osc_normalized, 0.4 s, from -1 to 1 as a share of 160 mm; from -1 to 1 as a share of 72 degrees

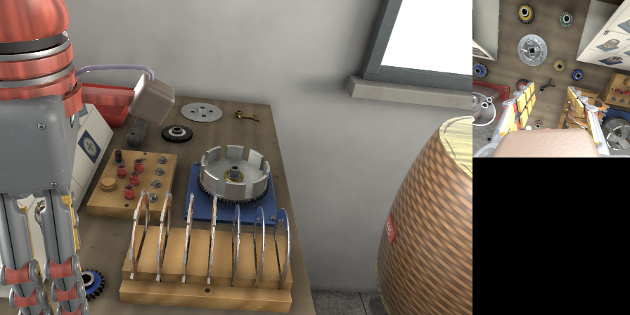R 594 366 981, 0 -1 -100, 46 -89 1, 75. Base. Camera 432 552 1256, 11 -83 -55, -97 -20 12

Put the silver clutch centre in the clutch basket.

[0.205, 0.374, -0.266, 0.002, 0.004, 0.040, -0.13, 0.000, 0.000, 0.000]
